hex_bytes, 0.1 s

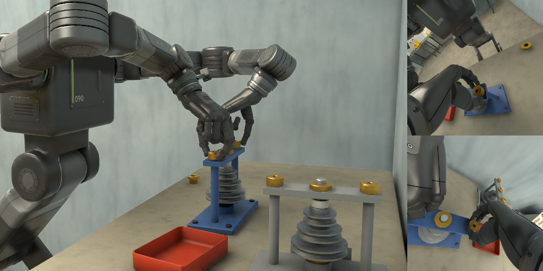R 22 191 987, 0 100 1, 80 1 -60, 23, tips 15 29 123, 24 66 125, 6 66 125, -10 41 65, -21 39 58. L 77 190 1131, 0 100 -1, 100 0 -9, 27, tips 15 -24 124, 24 -66 125, 6 -66 125, -10 -40 66, -21 -39 59. Base. Camera 1168, 0 15 99, 100 1 0

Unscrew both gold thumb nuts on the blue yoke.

8007F87F77FC801562EF18078167EF7FF7E67F38017E27FD8008007EA80180D7F080380D80880680056DEFB81873E77F7F38737CD8008747C08008007F380C8007F1800800800
